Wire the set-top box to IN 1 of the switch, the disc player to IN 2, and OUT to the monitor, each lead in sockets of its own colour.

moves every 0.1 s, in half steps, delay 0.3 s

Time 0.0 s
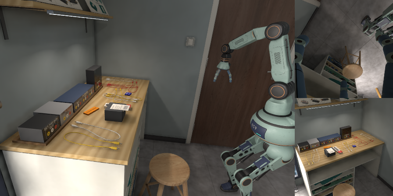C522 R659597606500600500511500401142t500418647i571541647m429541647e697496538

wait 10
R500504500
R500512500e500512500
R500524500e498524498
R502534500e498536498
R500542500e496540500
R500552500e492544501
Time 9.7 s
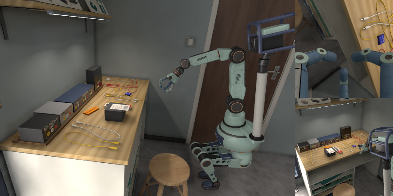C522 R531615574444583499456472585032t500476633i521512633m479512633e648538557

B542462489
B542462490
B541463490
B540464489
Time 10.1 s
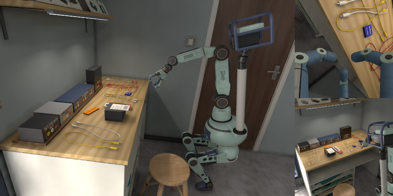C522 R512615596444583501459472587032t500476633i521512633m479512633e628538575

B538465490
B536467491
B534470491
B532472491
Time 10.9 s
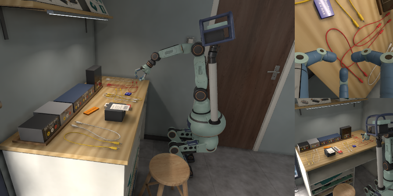C522 R483615634444583504464472589032t500476633i521512633m479512633e597538606

B516486496
B512489497
B508493498
B504496498
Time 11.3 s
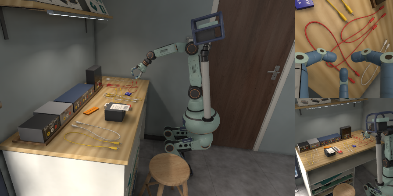C522 R475615645444583505466472590032t500476633i521512633m479512633e589538614

B504499499
B513503500
B527506501
B541509501
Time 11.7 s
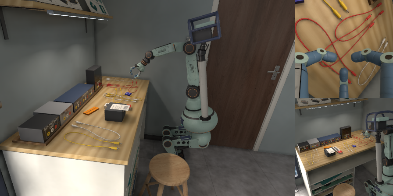C522 R473615647444583505466472590032t500476633i521512633m479512633e587538617

B551510501
B556511501
B555511501
B550511500
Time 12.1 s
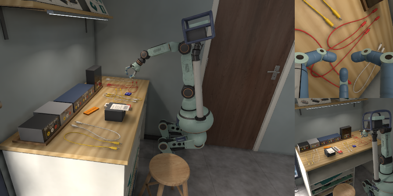C522 R457615644444583505466472590032t500476633i521512633m479512633e571538614

B542509500
B530506500
B515503501
hold
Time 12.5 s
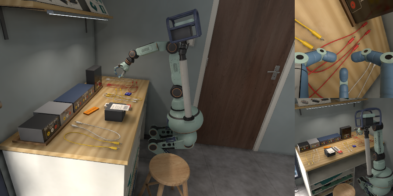C522 R432616641444583505466472590032t500476633i521512633m479512633e548538612

hold
hold
hold
hold
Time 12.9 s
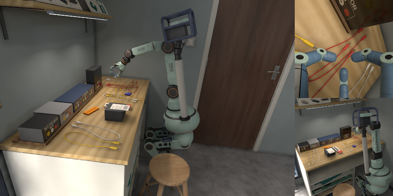C522 R430615641444583505466472590032t500476633i521512633m479512633e544538611

R500502502
R493514507
R485530513500498500500
R474548520500496500500
R470560525500494500500
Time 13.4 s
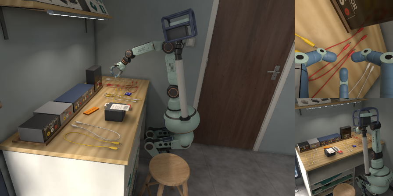C522 R430616641444583505466472590032t500476633i521512633m479512633e543539612

R469562527500494500500
R472556524500496500500
R478544518500496500500
R485530513
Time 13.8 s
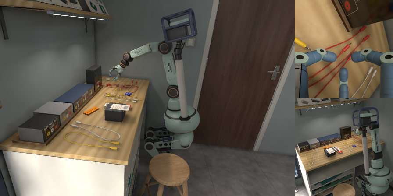C522 R424627646444583503462472588032t500476633i521512633m479512633e533542616

R493514507
R498504502
hold
hold
